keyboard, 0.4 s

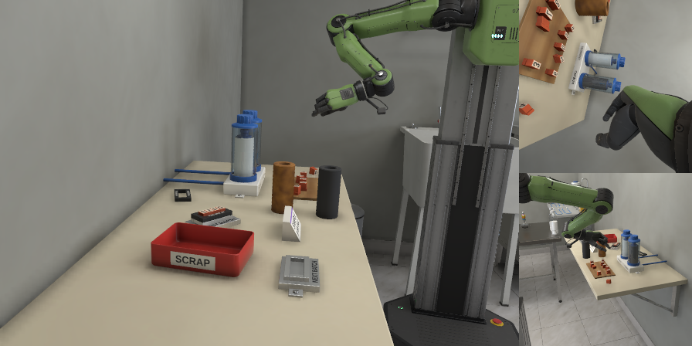R 205 166 1497, -55 51 66, -78 -3 -62, 15, tips 15 26 124, 15 68 126, 6 43 74, -10 40 66. Base. Camera 376, 1 24 97, 100 -4 0

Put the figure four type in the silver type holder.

> f7 x1
